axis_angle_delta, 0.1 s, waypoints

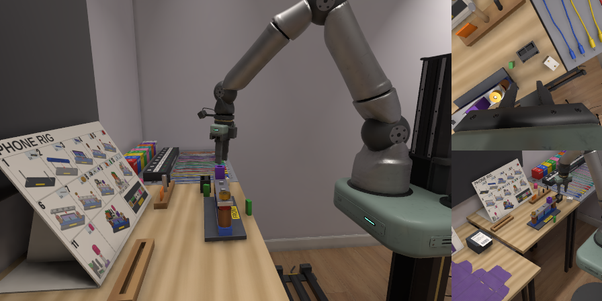R 486 -187 929, 7 -3 -100, -47 -88 0, 41. Base. Camera 548 654 1129, -9 -98 -20, -100 9 -1

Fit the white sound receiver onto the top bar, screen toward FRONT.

position: -0.3 -2.3 -1.4; rotation: -0.01 0.08 1.00 9.3
base: 0.0 0.0 0.0
